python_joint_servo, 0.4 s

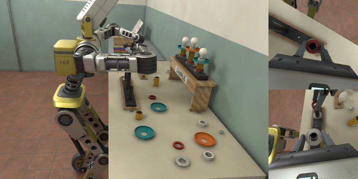R joints 99 28 -94 119 -70 48 -20, 303 70 174, -17 62 -77, 97 26 0, 56. L joints 103 64 -102 121 -64 94 -108, 296 233 135, -36 -10 -93, -26 97 0, 46. Torso joints 377. Base. Camera 153 -1155 618, 13 89 -43, 99 -12 7
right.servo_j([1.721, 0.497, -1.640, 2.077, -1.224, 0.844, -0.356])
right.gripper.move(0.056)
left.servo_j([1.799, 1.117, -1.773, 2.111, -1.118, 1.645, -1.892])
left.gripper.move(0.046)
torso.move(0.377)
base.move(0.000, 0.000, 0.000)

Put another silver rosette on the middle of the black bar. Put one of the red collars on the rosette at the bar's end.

right.servo_j([1.713, 0.450, -1.665, 2.076, -1.278, 0.803, -0.301])
right.gripper.move(0.039)
left.servo_j([1.799, 1.118, -1.773, 2.112, -1.118, 1.645, -1.892])
left.gripper.move(0.029)
